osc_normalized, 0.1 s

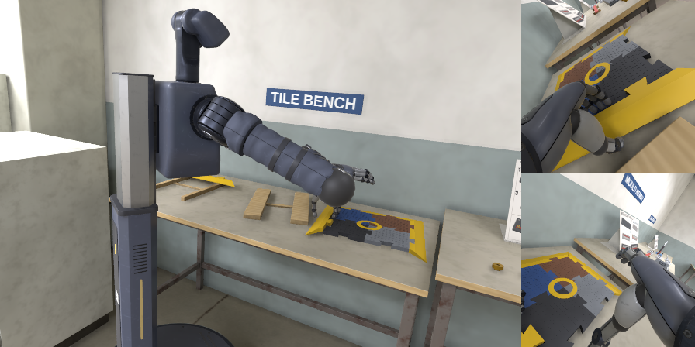R 573 -201 184, 49 3 -87, 77 -48 42, 96, tips 15 -36 106, 22 130 107, 4 130 108, -12 131 104, -31 125 83. L 632 -33 25, -2 -21 -98, -59 79 -16, 61, tips 15 -8 124, 21 -85 125, 4 -84 125, -13 -85 122, -28 -88 109. Base. Camera -328 -1078 530, 51 83 -24, 86 -51 6

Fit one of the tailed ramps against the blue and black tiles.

[0.000, 0.000, 0.000, 0.000, 0.000, 0.000, -1.00, 0.000, 0.000, 0.000, 0.000, 0.000, 0.000, 0.000, 0.000, 0.000, 0.000, 0.000, 0.000, 0.000, 0.000, 0.000, -0.004, -0.004, 0.025, 0.014, 0.006, 0.000, -0.22, 0.000, -0.020, 0.000, 0.000, 0.011, 0.000, 0.000, 0.015, 0.003, 0.000, 0.016, 0.000, 0.004, 0.018, 0.000, 0.000, 0.000, 0.000]
